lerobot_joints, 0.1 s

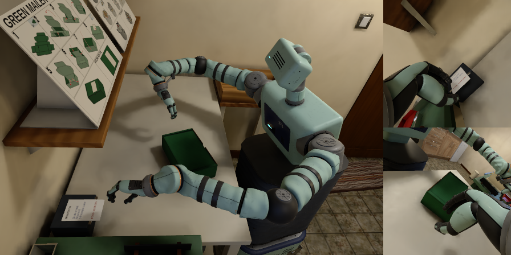R joints 80 73 -46 87 163 -112 -21, 520 -252 127, -18 -2 -98, -13 99 1, 31, tips 13 18 104, 17 61 106, 4 61 105. L joints 100 54 -75 72 64 -40 57, 789 149 132, 41 -11 -91, -87 24 -42, 27, tips 12 -20 104, 18 -59 105, 4 -59 105. Torso joints 119. Base. Camera 776 648 824, -29 -72 -64, -95 31 8
{"right_j1.pos": 80.1, "right_j2.pos": 73.3, "right_j3.pos": -46.3, "right_j4.pos": 87.4, "right_j5.pos": 162.5, "right_j6.pos": -112.2, "right_j7.pos": -21.0, "right_grip.pos": 38, "right_thumb_x.pos": 12.6, "right_thumb_y.pos": 17.6, "right_thumb_z.pos": 104.2, "right_index_x.pos": 17.3, "right_index_y.pos": 60.9, "right_index_z.pos": 105.5, "right_middle_x.pos": 3.6, "right_middle_y.pos": 60.9, "right_middle_z.pos": 105.3, "left_j1.pos": 99.6, "left_j2.pos": 53.7, "left_j3.pos": -75.4, "left_j4.pos": 72.3, "left_j5.pos": 63.8, "left_j6.pos": -40.0, "left_j7.pos": 57.5, "left_grip.pos": 33, "left_thumb_x.pos": 12.4, "left_thumb_y.pos": -19.5, "left_thumb_z.pos": 104.5, "left_index_x.pos": 17.9, "left_index_y.pos": -58.7, "left_index_z.pos": 105.2, "left_middle_x.pos": 3.5, "left_middle_y.pos": -59.0, "left_middle_z.pos": 105.1, "t1.pos": 119.4, "forward.pos": 0.0, "left.pos": 0.0, "turn_left.pos": 0.0}

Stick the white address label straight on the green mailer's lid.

{"right_j1.pos": 80.1, "right_j2.pos": 73.2, "right_j3.pos": -46.3, "right_j4.pos": 87.3, "right_j5.pos": 162.5, "right_j6.pos": -112.2, "right_j7.pos": -20.9, "right_grip.pos": 38, "right_thumb_x.pos": 12.5, "right_thumb_y.pos": 18.3, "right_thumb_z.pos": 104.5, "right_index_x.pos": 17.3, "right_index_y.pos": 60.7, "right_index_z.pos": 105.5, "right_middle_x.pos": 3.6, "right_middle_y.pos": 61.0, "right_middle_z.pos": 105.3, "left_j1.pos": 97.9, "left_j2.pos": 53.8, "left_j3.pos": -74.4, "left_j4.pos": 73.5, "left_j5.pos": 58.5, "left_j6.pos": -39.0, "left_j7.pos": 60.8, "left_grip.pos": 33, "left_thumb_x.pos": 12.6, "left_thumb_y.pos": -19.6, "left_thumb_z.pos": 104.5, "left_index_x.pos": 18.0, "left_index_y.pos": -58.6, "left_index_z.pos": 105.3, "left_middle_x.pos": 3.6, "left_middle_y.pos": -59.1, "left_middle_z.pos": 105.1, "t1.pos": 119.4, "forward.pos": 0.1, "left.pos": 0.0, "turn_left.pos": 0.0}
